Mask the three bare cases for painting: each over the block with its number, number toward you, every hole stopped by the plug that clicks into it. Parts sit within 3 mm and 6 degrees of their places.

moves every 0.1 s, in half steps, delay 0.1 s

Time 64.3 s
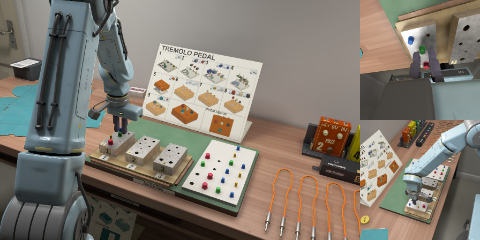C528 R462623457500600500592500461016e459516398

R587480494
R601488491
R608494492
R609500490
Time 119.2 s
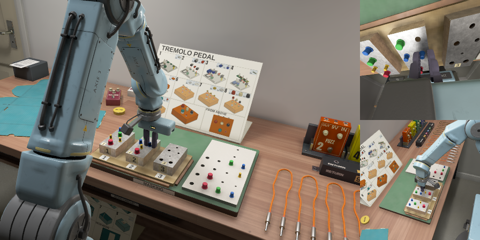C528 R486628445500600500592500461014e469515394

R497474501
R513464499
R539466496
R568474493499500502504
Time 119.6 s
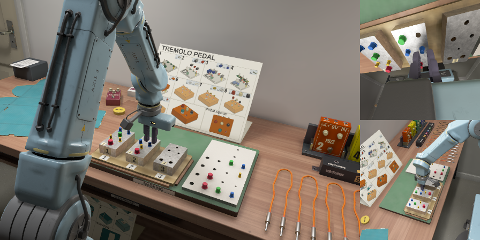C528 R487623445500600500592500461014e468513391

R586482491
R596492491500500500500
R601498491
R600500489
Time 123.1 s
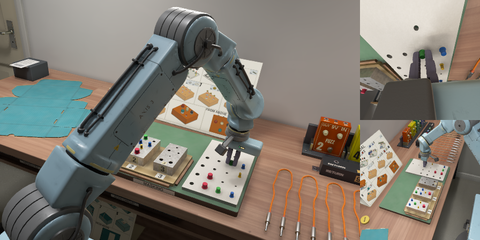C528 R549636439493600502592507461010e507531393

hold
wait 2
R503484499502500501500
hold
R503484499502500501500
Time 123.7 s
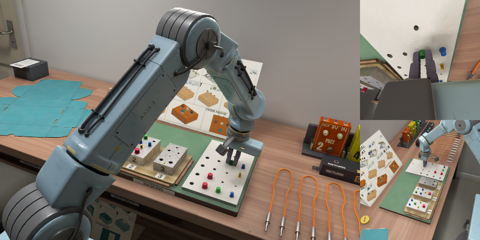C528 R549636439492600503592509461010e508532393

hold
R503484499502500501500
hold
R503484499502500501500
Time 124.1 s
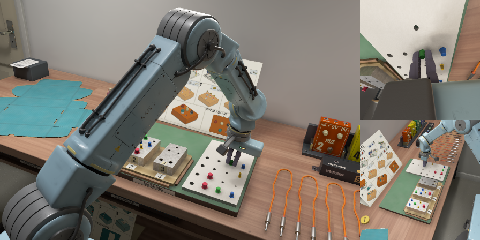C528 R549636439491600503592510461010e509532393

hold
R503484499502500501500
hold
hold
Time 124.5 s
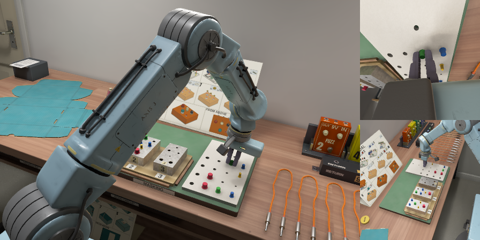C528 R549636438490599504592511461010e509532392

R503484499502500501500
hold
R503484499502500501500
hold
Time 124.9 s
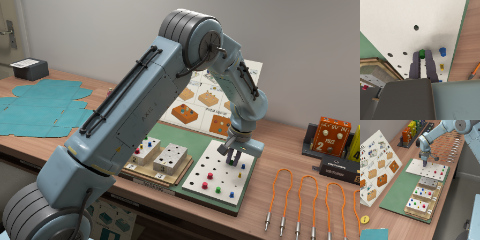C528 R549636438489599504592511461010e509532392

R503484499502500501500
hold
R503484499502500501500
hold
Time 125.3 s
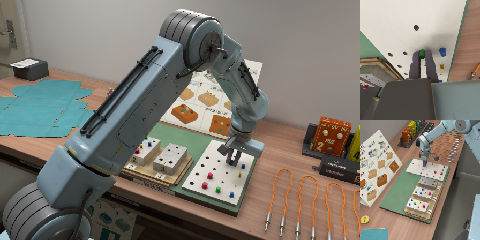C528 R549636438488599504592512462010e510532392

hold
R503484499502500501500
hold
R503484499502502501500
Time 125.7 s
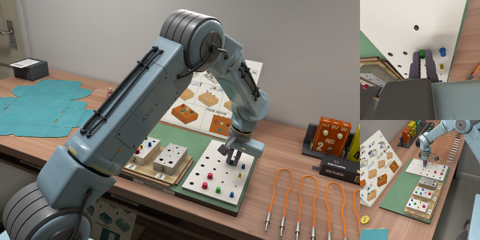C528 R549636438488599504591513462010e510532392

hold
R503484499502500501500
hold
R503484499502500501500
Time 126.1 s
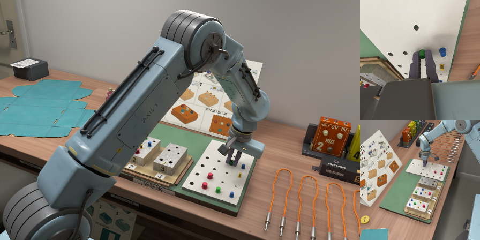C528 R549636438487599505591514461010e510532391

hold
R503484499502500501500
hold
R503482499502500501500
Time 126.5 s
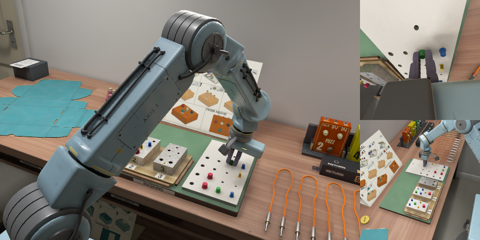C528 R549636438486599505591515462010e511533391

hold
R503482499503500502500
hold
hold
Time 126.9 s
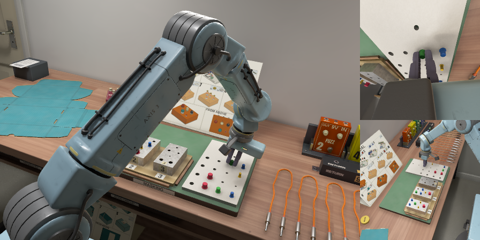C528 R549636438484599506591517462010e512533391

hold
hold
R503484499502500501500
hold
hold
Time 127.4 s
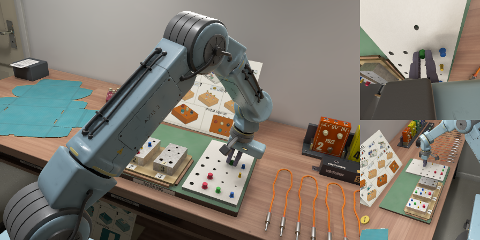C528 R549636438484598506591517462010e512533390

R503484499502500501500
hold
hold
hold
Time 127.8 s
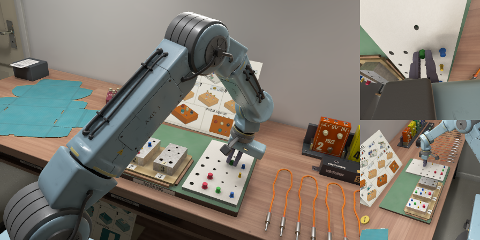C528 R549636438483598506591518462010e512533390

hold
R503482499502500501500
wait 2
R503482499503500499500
hold
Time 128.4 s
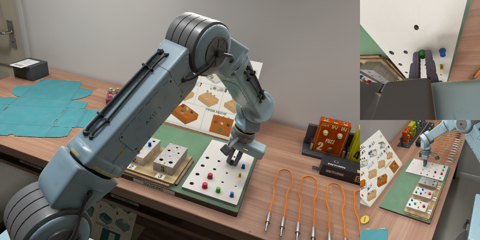C528 R549636438482598507590519462010e513533390

R503482499502500501500
hold
hold
hold
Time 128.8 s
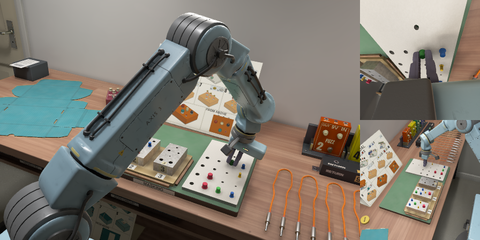C528 R549636438481598507590520462010e513533390

hold
R502484501502500501500
hold
hold
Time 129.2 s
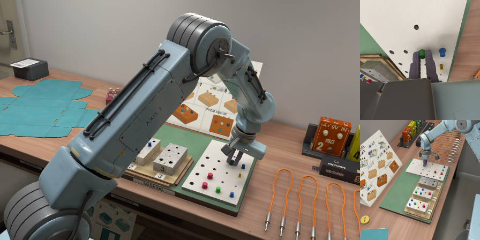C528 R549635438480598507590521462010e513534390

R502484501503500499500
hold
R502484501502500501500
hold
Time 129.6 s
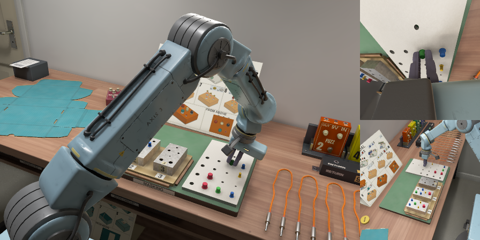C528 R549635438480598508590522462010e514534389

hold
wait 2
R502484501502500501500
hold
hold
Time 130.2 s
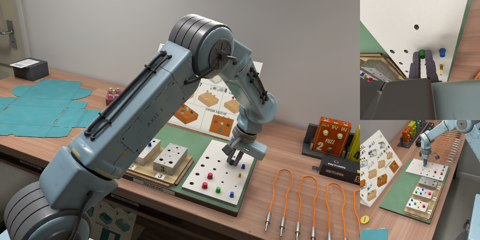C528 R549635438478597508590523462010e514534389

R503486499503500499500
R499500497
R498504499501500503500
hold
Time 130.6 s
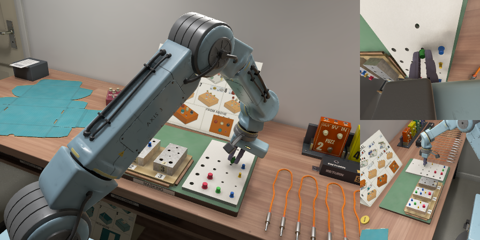C528 R550633439478597509590524463010e514533388

hold
R497492501493502485500
R494484501488502472500
R479474505490500479500
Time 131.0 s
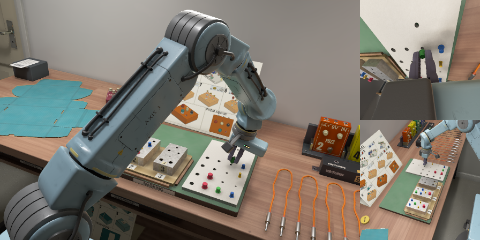C528 R549632439485599507591517461010e512532389

R464470507496500492500
R438466513498500496500
R413466520498498496500
R399478523498498496500
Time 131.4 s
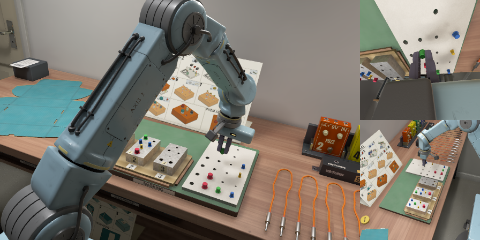C528 R539625441493600503592508461010e501525391

R395492522498500496500
R394498524498500496500
R394500524498500496500
R395500522498500496500
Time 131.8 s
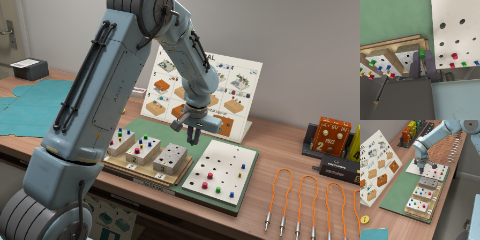C528 R515623446496600502592504461010e486518392

R399500523498500496500
R412502519
R427502515498500499500
R449502511498500499500
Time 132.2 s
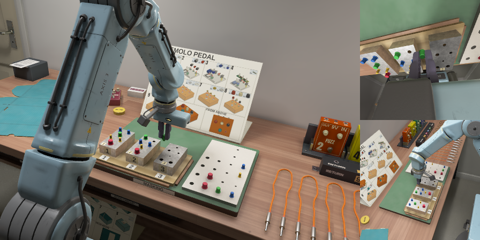C528 R495624451499600501592501461010e474516394

R468502507
R485504504
hold
R500500500
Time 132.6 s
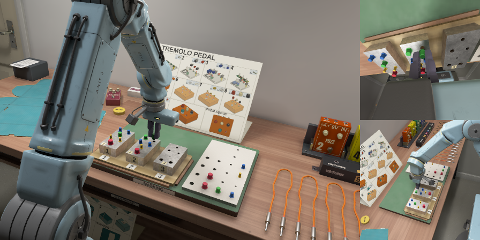C528 R489624452500600500592500461010e470516396

hold
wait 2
R502506501
R502512501
R502514501
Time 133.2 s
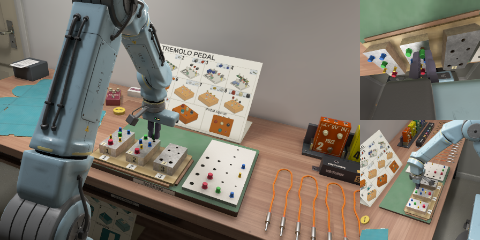C528 R489625452499600500592501461010e470516396

R500514500
R500522500
R499528502
R499526502
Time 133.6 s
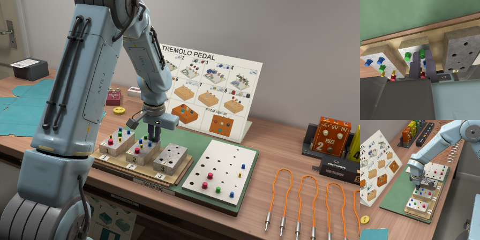C528 R489628452500600500592500461010e471517398

hold
R500512500500500500500
R500502500
R500500500
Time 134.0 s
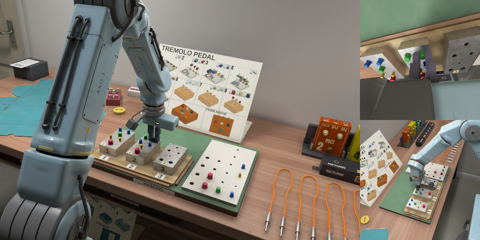C528 R489628452500600500592500461010e470518398

hold
hold
R500500500500500500510
R500500500500500500506
hold
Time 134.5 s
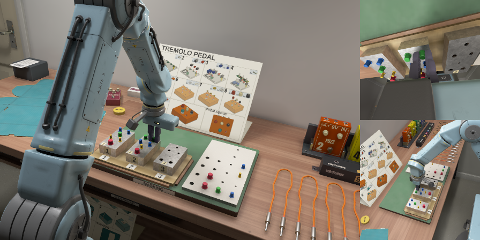C528 R489628452500600500592500461012e470517398

hold
R499490502
R499474502
R508466488
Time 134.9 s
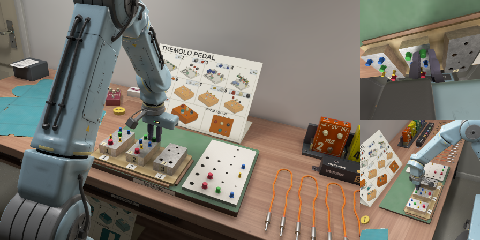C528 R489626452500600500592500461016e470517397

R527468468
R548478448500500500504
R564490432
R570498422
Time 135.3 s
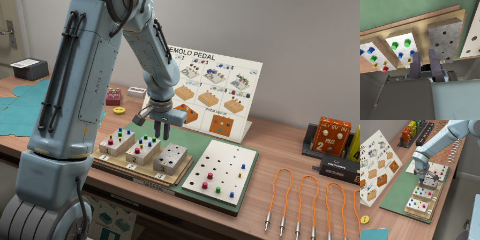C528 R496621444500600500592500461020e472513390

R572500421
R572504421
R572510423
R568522426
